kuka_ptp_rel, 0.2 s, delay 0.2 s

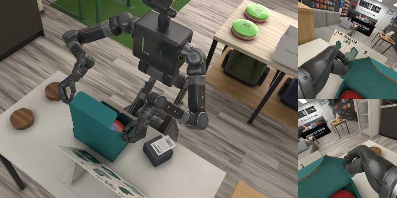R joints 62 46 -54 117 24 -74 123, 581 -156 263, 57 59 -57, 72 -69 0, 0, tips 17 39 124, 26 50 124, 6 51 126, -12 53 122, -28 49 109. L joints 44 32 -28 118 17 -81 102, 578 166 266, 58 -58 -57, -71 -70 -1, 0, tips 14 -39 123, 17 -51 125, 4 -52 125, -13 -53 122, -27 -50 109. Torso joints 277. Base. Camera 1132 542 1378, -56 -28 -78, -55 83 10

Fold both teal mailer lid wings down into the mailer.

R: PTP_REL {A1 0.58, A2 -3.84, A3 -0.89, A4 0.39, A5 -3.07, A6 -7.42, A7 3.13}
R: SET_index({index_x 0.2, index_y -1.6, index_z -0.8})
R: SET_ring({ring_x -0.4, ring_y 1.0, ring_z -0.1})
L: PTP_REL {A1 1.26, A2 -3.34, A3 -2.81, A4 0.37, A5 -6.09, A6 -6.13, A7 2.85}
L: SET_index({index_x -0.8, index_y 1.2, index_z -0.8})
